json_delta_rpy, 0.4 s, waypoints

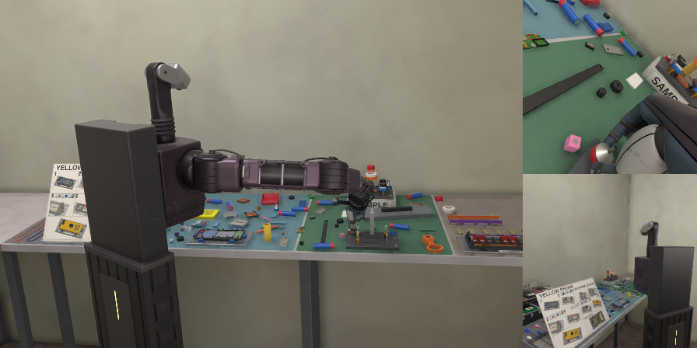R 555 -287 25, 0 3 -100, 77 64 2, 9, tips 13 24 104, 13 53 105, 6 38 54, -8 36 48, -18 35 44. Base. Camera -849 -1158 669, 72 64 -26, 65 -75 -5

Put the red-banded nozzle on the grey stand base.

{"arm": {"position": {"x": -0.2, "y": -0.2, "z": -0.4}, "grip": 0.14, "thumb": {"thumb_x": 0.1, "thumb_y": -2.5, "thumb_z": 0.5}, "index": {"index_x": 0.2, "index_y": 2.3, "index_z": 0.4}, "middle": {"middle_x": 0.0, "middle_y": -0.1, "middle_z": 1.0}, "ring": {"ring_x": 0.0, "ring_y": 0.0, "ring_z": 1.0}, "little": {"little_x": 0.0, "little_y": 0.0, "little_z": 1.0}}, "base": {"forward": 0.0, "left": 0.1, "turn_left": 0.0}}
